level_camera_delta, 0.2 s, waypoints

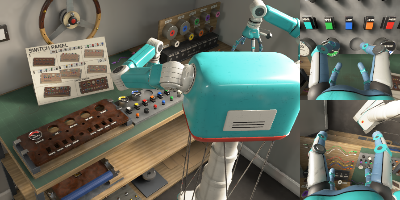R 536 778 1439, 0 100 0, -100 0 -9, 126, tips 0 -73 123, 72 0 123, 0 72 123, -72 0 123. L 72 1020 1478, 0 100 -1, -8 -1 -100, 66, tips 0 40 123, 40 0 123, 0 -40 123, -40 0 123. Base. Camera 1111, 4 62 79, 100 -6 0

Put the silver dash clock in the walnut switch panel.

R500500500 L540501535501500500501t500500500i500500500m500500500r500500500 B500500500
